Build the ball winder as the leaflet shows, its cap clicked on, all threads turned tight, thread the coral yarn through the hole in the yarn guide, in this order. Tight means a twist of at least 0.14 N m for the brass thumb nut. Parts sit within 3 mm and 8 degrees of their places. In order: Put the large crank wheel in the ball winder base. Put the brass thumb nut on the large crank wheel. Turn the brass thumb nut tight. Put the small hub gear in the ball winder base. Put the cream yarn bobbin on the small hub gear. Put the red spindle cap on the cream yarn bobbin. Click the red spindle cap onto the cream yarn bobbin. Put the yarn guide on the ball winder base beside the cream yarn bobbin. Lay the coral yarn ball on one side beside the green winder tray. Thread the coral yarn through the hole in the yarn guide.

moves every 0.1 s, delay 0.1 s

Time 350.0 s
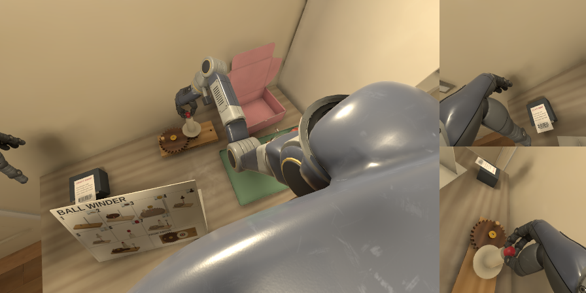C562 R465652367498600501400498493006t515534624i526559624m505551622r490543556l478542551e518623306 L374604292500600500555500416096t515512623i521394624m504394625r487393622l472396602e390605214 E467562

hold
hold
R500510498
R500503498
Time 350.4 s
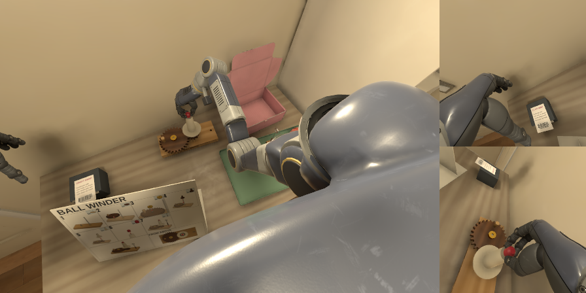C562 R465652368498600501400498493006t515534624i526559624m505551622r490543556l478542551e518623306 L374604292500600500555500416096t515512623i521394624m504394625r487393622l472396602e390605214 E467562

R500499498
R500496497
R499496497501500500500
R499497497
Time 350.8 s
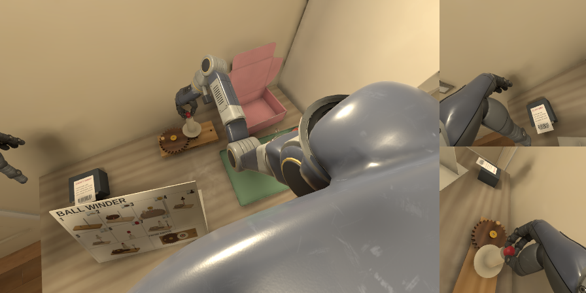C562 R467651366500600499400500493006t515536623i527560625m504553623r490543556l478542551e519622304 L374604292500600500555500416096t515512623i521394624m504394625r487393622l472396602e391605212 E467562

hold
hold
R500493498t505533483i494482492m501488492
R501487498t504527488i494485494m501491494
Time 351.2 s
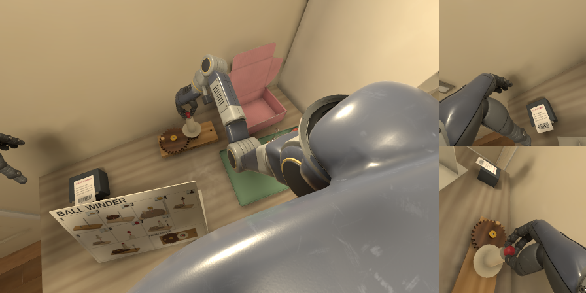C562 R467650366500600500400500493006t515536623i527560625m504553623r490543556l478542551e519623304 L374604291500600500555500416096t515512623i521394624m504394625r487393622l472396602e391605212 E467562

R502485497t503522491i495486495m500493496
R503488499t504508498i496487496m499503502
R503493500t504505499i497488497m500505503
Rt504504499i497489497
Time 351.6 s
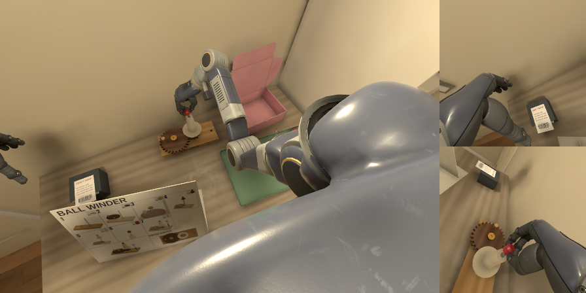C562 R467645366500600500400500492002t513540622i526565626m506548620r490543556l478542551e519622305 L374604291500600500555500416096t515512623i521394624m504394625r487393622l472396602e391605213 E467562

Rt504505499i497487496m500505502
Rt503505499
Rt502504499i497488496
R502501500i498490497m500502501
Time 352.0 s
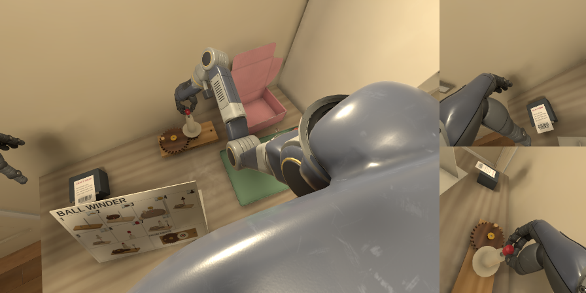C562 R467645366500600500400500493006t514536624i525563626m506551621r490543556l478542551e519622305 L374604291500600500555500416096t515512623i521394624m504394625r487393622l472396602e391605212 E467562

R502504501i498491497
R502505501
R502505501
R502505500
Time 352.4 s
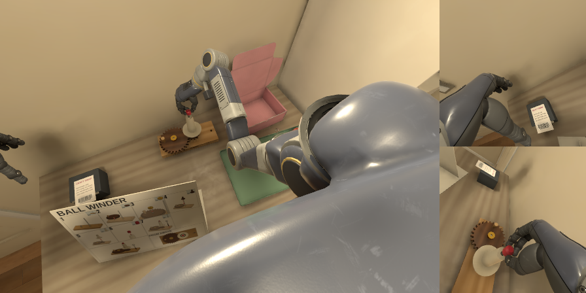C562 R468646366500600500400500492007t514535624i524563626m506552622r490543556l478542551e519622305 L374604291500600500555500416096t515512623i521394624m504394625r487393622l472396602e391605212 E467562

R502505499
R502504499
R501504500
R501505500
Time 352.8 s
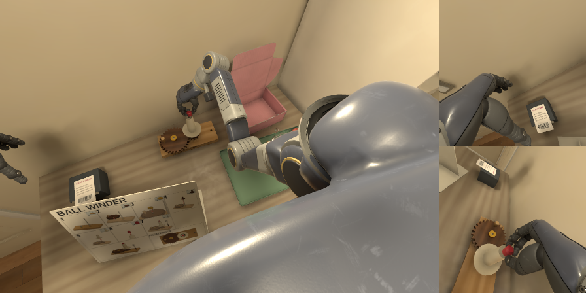C562 R468648366500600500400500492007t514535624i524563626m506552622r490543556l478542551e520622305 L374604291500600500555500416096t515512623i521394624m504394625r487393622l472396602e391605212 E467562

R501505499
R501500500t503508498m501500500
R501499499t503509497m500499500
hold
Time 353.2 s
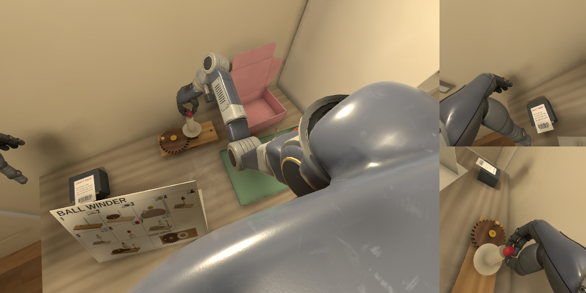C562 R468649367499600500400499492007t514534624i524562625m506551622r490543556l478542551e519622305 L374604292500600500555500416096t515512623i521394624m504394625r487393622l472396602e391605213 E467562

hold
hold
hold
R501499500
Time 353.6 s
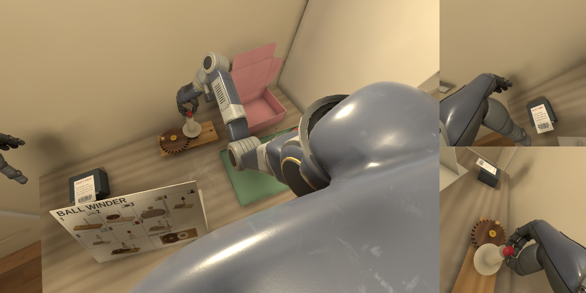C562 R468649366500600500400500492007t514535624i524562625m506551622r490543556l478542551e520622305 L374604291500600500555500416096t515512623i521394624m504394625r487393622l472396602e391605213 E467562

R501496500t502508498
R501491499t502506499i499493498m500501500
R501489499
R501491499
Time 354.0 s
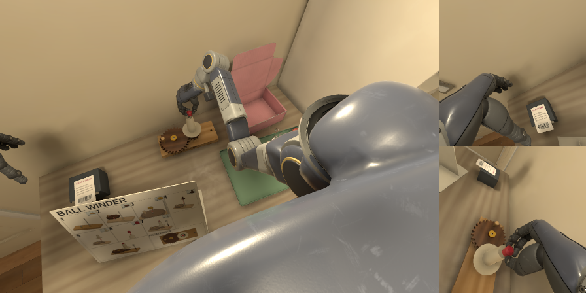C562 R468647366500600500400500493007t514534624i524562625m506551622r490543556l478542551e519622305 L374604291500600500555500416096t515512623i521394624m504394625r487393622l472396602e391605212 E467562

R501494499i499494498
hold
Rt502508498i499492498m500499500
hold
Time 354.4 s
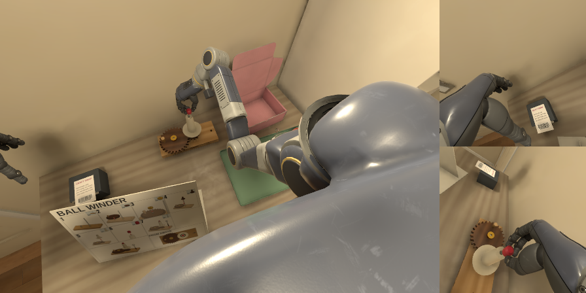C562 R468645366500600500400500493007t514534624i525562625m506551621r490543556l478542551e519622306 L374604291500600500555500416096t515512623i521394624m504394625r487393622l472396602e391605212 E467562

hold
R500502500
R499504500
R498504499
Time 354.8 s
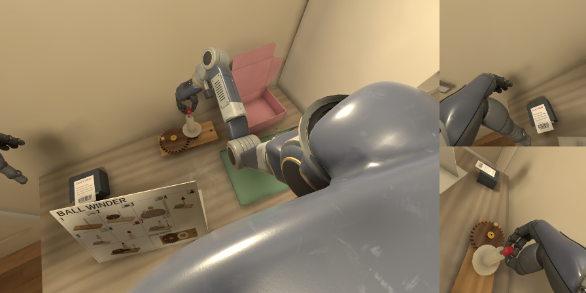C562 R468645366500600500400500493007t514535624i526562626m506551622r490543556l478542551e519622306 L374604291500600500555500416096t515512623i521394624m504394625r487393622l472396602e391605212 E467562

R499504499
R500504499
R500505499
R500505499
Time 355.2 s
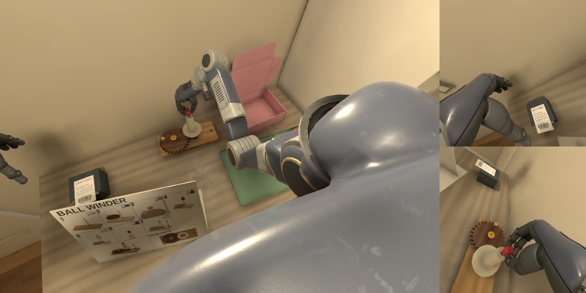C562 R467647366500600500400500493007t514534624i526562626m506551622r490543556l478542551e519622305 L374604291500600500555500416096t515512623i521394624m504394625r487393622l472396602e391605212 E467562

R501505499
R501504500
R501504500
hold
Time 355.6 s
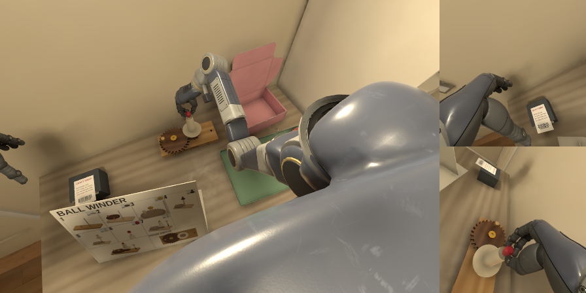C562 R467650366500600500400500492007t514535624i526562626m506551622r490543556l478542551e519622305 L374604291500600500555500416096t515512623i521394624m504394625r487393622l472396602e391605212 E467562

hold
hold
Rt501504499i499496499
Rt500499500i500499500
